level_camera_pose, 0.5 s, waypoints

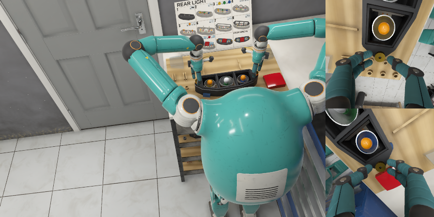R 327 1122 1050, 0 100 0, 43 0 90, 33, tips 0 -25 145, 12 24 147, -12 25 147. L 35 1121 1029, -1 100 -1, 17 -1 -99, 33, tips 0 26 145, 12 -24 146, -12 -24 146. Base. Camera 2099, -10 79 61, 99 12 0
R582781513500600500543500590033t500500500i500500500m500500500 L509780507499600499517499401033t500500500i500500500m500500500 B500500500

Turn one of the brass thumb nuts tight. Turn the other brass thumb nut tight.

R582780513500600500443500582033i500501500 L509780507500600498594500467033
